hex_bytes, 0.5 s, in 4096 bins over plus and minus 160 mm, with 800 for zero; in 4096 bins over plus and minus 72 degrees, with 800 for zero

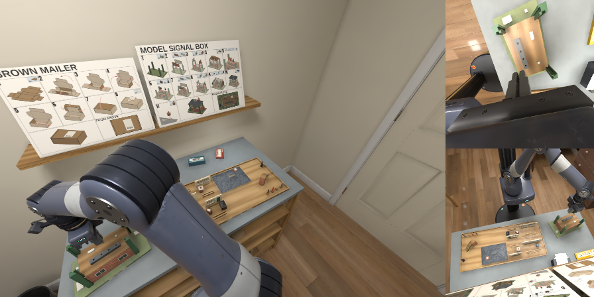R -403 564 241, 0 100 1, -60 0 80, 4. Base. Camera 755, 0 62 79, 100 0 0

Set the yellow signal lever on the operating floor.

A9F87FABB8098047ACFFF800800800
